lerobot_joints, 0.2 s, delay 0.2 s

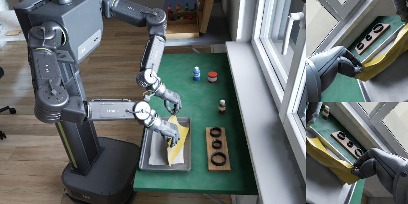R joints 68 55 -96 96 41 -35 49, 563 -231 110, 6 2 -100, 95 31 6, 0, tips 14 31 104, 18 44 106, 4 44 105, -11 39 102, -24 40 92. L joints 80 1 -116 84 40 -75 114, 522 -61 109, 6 2 -100, -98 -18 -6, 0, tips 13 -32 103, 18 -42 105, 4 -42 104, -11 -39 102, -23 -40 92. Torso joints 740. Base. Camera 835 -960 901, -33 73 -61, 93 35 -9
{"right_j1.pos": 67.7, "right_j2.pos": 54.6, "right_j3.pos": -96.2, "right_j4.pos": 96.1, "right_j5.pos": 41.2, "right_j6.pos": -34.6, "right_j7.pos": 48.8, "right_grip.pos": 0, "right_thumb_x.pos": 14.0, "right_thumb_y.pos": 31.3, "right_thumb_z.pos": 104.0, "right_index_x.pos": 18.3, "right_index_y.pos": 44.0, "right_index_z.pos": 105.6, "right_middle_x.pos": 4.0, "right_middle_y.pos": 44.2, "right_middle_z.pos": 105.3, "right_ring_x.pos": -10.6, "right_ring_y.pos": 38.6, "right_ring_z.pos": 102.2, "right_little_x.pos": -23.6, "right_little_y.pos": 40.3, "right_little_z.pos": 92.1, "left_j1.pos": 80.0, "left_j2.pos": 1.0, "left_j3.pos": -115.8, "left_j4.pos": 84.3, "left_j5.pos": 39.6, "left_j6.pos": -75.3, "left_j7.pos": 113.6, "left_grip.pos": 0, "left_thumb_x.pos": 12.6, "left_thumb_y.pos": -32.3, "left_thumb_z.pos": 103.2, "left_index_x.pos": 18.4, "left_index_y.pos": -42.5, "left_index_z.pos": 104.9, "left_middle_x.pos": 3.7, "left_middle_y.pos": -42.1, "left_middle_z.pos": 104.1, "left_ring_x.pos": -11.0, "left_ring_y.pos": -38.7, "left_ring_z.pos": 102.2, "left_little_x.pos": -22.7, "left_little_y.pos": -40.3, "left_little_z.pos": 92.2, "t1.pos": 740.4, "forward.pos": 0.0, "left.pos": 0.0, "turn_left.pos": 0.0}

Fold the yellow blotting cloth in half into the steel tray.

{"right_j1.pos": 56.7, "right_j2.pos": 58.8, "right_j3.pos": -92.5, "right_j4.pos": 100.0, "right_j5.pos": 24.0, "right_j6.pos": -30.4, "right_j7.pos": 59.5, "right_grip.pos": 0, "right_thumb_x.pos": 13.8, "right_thumb_y.pos": 41.2, "right_thumb_z.pos": 100.7, "right_index_x.pos": 17.3, "right_index_y.pos": 36.3, "right_index_z.pos": 102.6, "right_middle_x.pos": 4.1, "right_middle_y.pos": 40.6, "right_middle_z.pos": 103.6, "right_ring_x.pos": -10.4, "right_ring_y.pos": 38.1, "right_ring_z.pos": 101.7, "right_little_x.pos": -23.5, "right_little_y.pos": 40.3, "right_little_z.pos": 92.1, "left_j1.pos": 73.7, "left_j2.pos": -1.8, "left_j3.pos": -118.7, "left_j4.pos": 85.7, "left_j5.pos": 31.7, "left_j6.pos": -80.3, "left_j7.pos": 120.8, "left_grip.pos": 0, "left_thumb_x.pos": 13.5, "left_thumb_y.pos": -40.7, "left_thumb_z.pos": 100.3, "left_index_x.pos": 17.4, "left_index_y.pos": -36.5, "left_index_z.pos": 102.4, "left_middle_x.pos": 3.7, "left_middle_y.pos": -40.4, "left_middle_z.pos": 103.3, "left_ring_x.pos": -11.0, "left_ring_y.pos": -38.7, "left_ring_z.pos": 102.2, "left_little_x.pos": -22.6, "left_little_y.pos": -40.3, "left_little_z.pos": 92.2, "t1.pos": 741.1, "forward.pos": 0.2, "left.pos": 0.1, "turn_left.pos": 0.0}
